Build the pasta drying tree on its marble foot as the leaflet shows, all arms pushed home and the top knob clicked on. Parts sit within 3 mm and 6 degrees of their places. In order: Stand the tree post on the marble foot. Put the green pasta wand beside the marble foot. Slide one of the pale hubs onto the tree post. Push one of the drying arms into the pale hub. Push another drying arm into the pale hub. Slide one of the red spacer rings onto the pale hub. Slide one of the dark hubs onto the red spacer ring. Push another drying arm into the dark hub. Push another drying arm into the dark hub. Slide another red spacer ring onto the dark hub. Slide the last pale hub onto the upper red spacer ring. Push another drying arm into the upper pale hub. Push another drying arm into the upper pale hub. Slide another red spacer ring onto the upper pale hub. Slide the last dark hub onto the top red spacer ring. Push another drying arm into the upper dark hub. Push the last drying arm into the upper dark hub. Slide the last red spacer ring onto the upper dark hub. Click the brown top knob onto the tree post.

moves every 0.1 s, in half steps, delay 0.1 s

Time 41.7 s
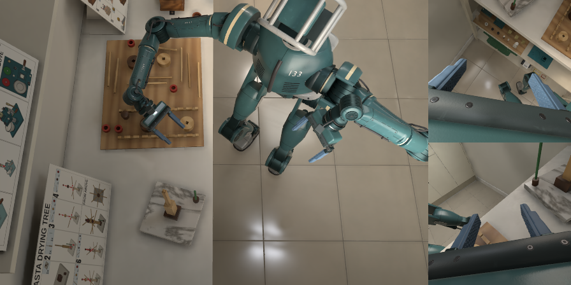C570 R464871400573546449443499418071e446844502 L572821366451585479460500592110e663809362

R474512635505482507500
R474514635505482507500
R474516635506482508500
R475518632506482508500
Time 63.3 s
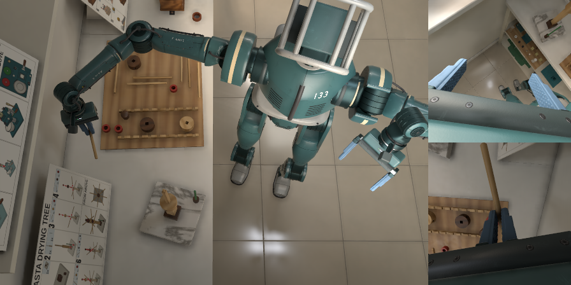C570 R393850384512598483405507471008e439795445 L601787332460585465434500575110e689775356

R577508400505520476500
R578508398504520474500
R578508396504520474500
R576508397503520475500
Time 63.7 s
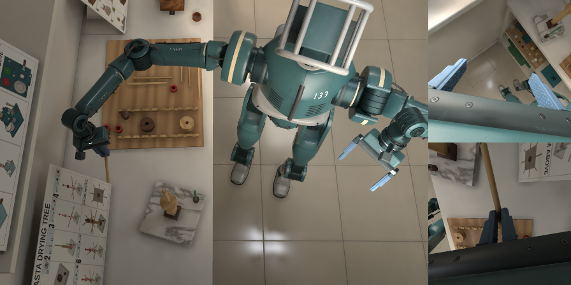C570 R409852363526595484404524485008e438803430 L601787332460585465434500575110e689775356

R577508394503520475500
R579506393500522474500
R577508394500522474500
R575506395498522475500
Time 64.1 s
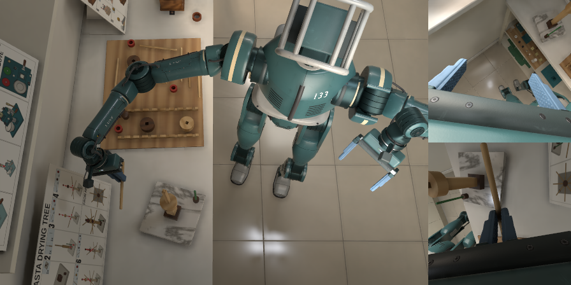C570 R425854340540589480409541500008e441809414 L601787332460585465434500575110e689775356

R576506392498520475500
R576506392496522476500
R575506395496522476500
R570506399495520478500
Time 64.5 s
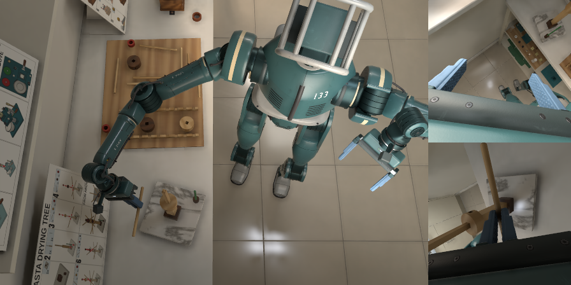C570 R441855317552581471419557513008e447813398 L601787332460585465434500575110e689775356

R563504406494518481500
R548502428496514484500
R531502455496510491500
R513500479498506494500
